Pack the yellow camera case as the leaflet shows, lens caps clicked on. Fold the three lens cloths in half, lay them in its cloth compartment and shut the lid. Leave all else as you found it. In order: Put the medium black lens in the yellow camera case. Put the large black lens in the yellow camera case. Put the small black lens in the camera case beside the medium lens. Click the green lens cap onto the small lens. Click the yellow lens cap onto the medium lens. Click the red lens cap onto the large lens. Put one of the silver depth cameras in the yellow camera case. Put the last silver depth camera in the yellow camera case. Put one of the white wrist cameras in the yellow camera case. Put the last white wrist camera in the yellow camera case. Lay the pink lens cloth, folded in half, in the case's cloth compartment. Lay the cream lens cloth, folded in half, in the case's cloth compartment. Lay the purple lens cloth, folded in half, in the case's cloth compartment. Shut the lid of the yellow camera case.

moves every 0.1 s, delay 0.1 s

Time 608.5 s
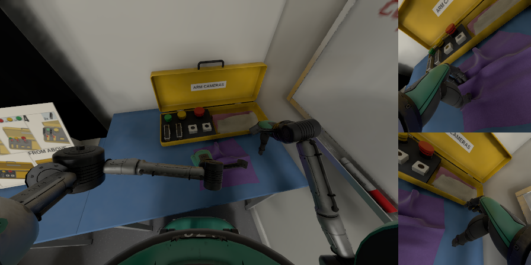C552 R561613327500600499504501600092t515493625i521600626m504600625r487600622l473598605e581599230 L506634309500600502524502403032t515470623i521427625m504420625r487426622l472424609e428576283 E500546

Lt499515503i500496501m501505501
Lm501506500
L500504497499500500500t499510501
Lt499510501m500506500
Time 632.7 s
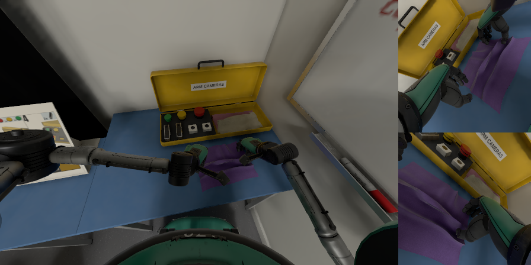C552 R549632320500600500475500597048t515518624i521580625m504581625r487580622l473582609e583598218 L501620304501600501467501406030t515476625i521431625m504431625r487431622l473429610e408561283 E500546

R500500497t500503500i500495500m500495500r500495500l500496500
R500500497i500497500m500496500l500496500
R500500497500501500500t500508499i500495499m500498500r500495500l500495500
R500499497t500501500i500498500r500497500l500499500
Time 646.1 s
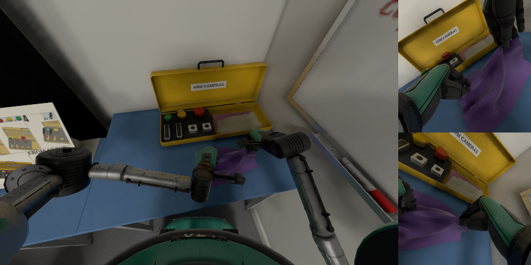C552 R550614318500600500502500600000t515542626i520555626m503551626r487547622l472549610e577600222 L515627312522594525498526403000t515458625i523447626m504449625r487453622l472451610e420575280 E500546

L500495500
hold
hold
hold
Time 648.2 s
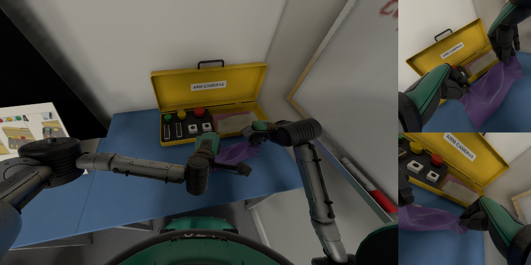C552 R551604321500600500502500600000t515542626i520555626m503551626r487547622l472549610e577600230 L516605315526592530495532406000t515458625i523447626m504449625r487453622l472451610e417568284 E500546

R501488504 L501487503
R501488504 L501487503
R502488504 L501487503
R502489503 L501487503
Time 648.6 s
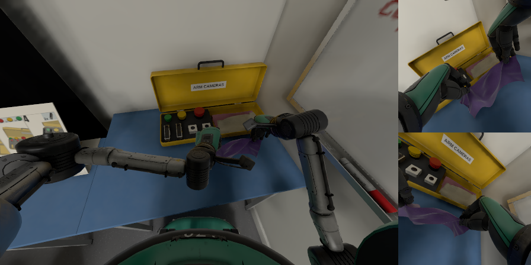C552 R552600323500600500502500600000t515542626i520555626m503551626r487547622l472549610e577600234 L516600316526592530495532406000t515458625i523447626m504449625r487453622l472451610e418567285 E500546

R501492502 L501492502
hold
hold
hold
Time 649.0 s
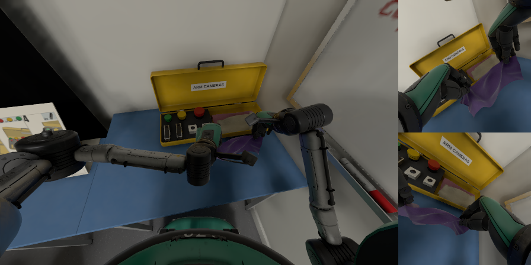C552 R552597323500600500502500600000t515542626i520555626m503551626r487547622l472549610e577600237 L516598317526592530495532406000t515458625i523447626m504449625r487453622l472451610e418566286 E500546

hold
hold
hold
hold
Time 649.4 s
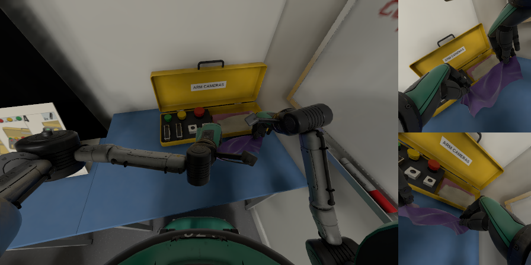C552 R552598323500600500502500600000t515542626i520555626m503551626r487547622l472549610e577600237 L516598317526592530495532406000t515458625i523447626m504449625r487453622l472451610e418566286 E500546

hold
hold
hold
hold
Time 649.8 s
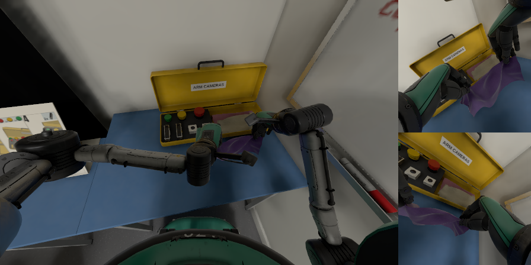C552 R552598323500600500502500600000t515542626i520555626m503551626r487547622l472549610e577600237 L516598317526592530495532406000t515458625i523447626m504449625r487453622l472451610e418566286 E500546

hold
hold
hold
R503497511502501500500 L501495510501501500500
R505494521502503500500 L503491521502502500500e498490505
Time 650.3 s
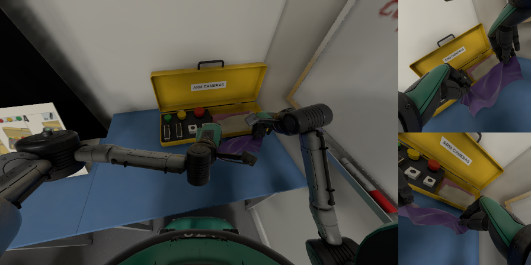C552 R552598323500600500502500600000t515542626i520555626m503551626r487547622l472549610e577600237 L516598317526592530495532406000t515458625i523447626m504449625r487453622l472451610e418566286 E500546

R506493527502503500500 L503489527502503500500e498488506
R506493527503503500500 L503489527502503499500e499490505
R506493526503503500500 L503489526e500491505
R506492526503503500500 L504489526502502500500
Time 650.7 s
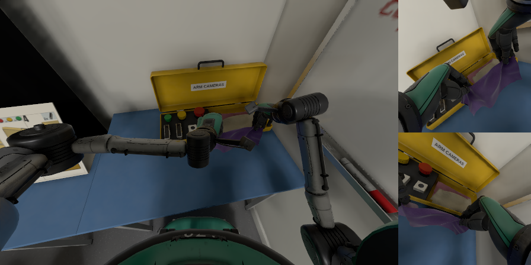C552 R555595333500600503506497600000t515542626i520555626m503551626r487547622l472549610e576599245 L518594326527591532492535407000t515458625i523447626m504449625r487454622l472451610e417562288 E500546

R506493526503503500500 L504490526502503500500
R506495526503503500500 L504491526502502499500
R506496526 L504494526502502499500
R507497526502501499500 L505496527e505493505
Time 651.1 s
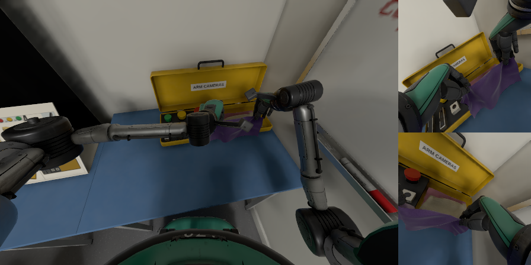C552 R557592345500600506511494599000t515542626i520555626m503551626r487547622l472549610e575596254 L519590338528590533489537408000t515458625i523447626m504449625r487454622l472451610e418558290 E500546

R507498527503501499500 L505498527501501500500
R506499527 L506499527501501500500
R506499527502500500500 L506499527501502500500
R506499527503500500500 L505499527
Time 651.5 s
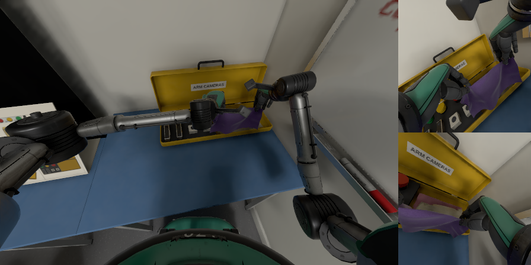C552 R560592356501600509512491599000t515542626i520555626m503551626r487547622l472549610e575593261 L522589349529590534487538409000t515458625i523447626m504449625r487454622l472451610e421556292 E500546

R507500527503501500500 L505499527501501499500e509495505
R506500527503501500500 L506499527502501499500e510495505
R506500527 L505500526502502500500e510496505
R506500526503500499500 L505500526e511497504
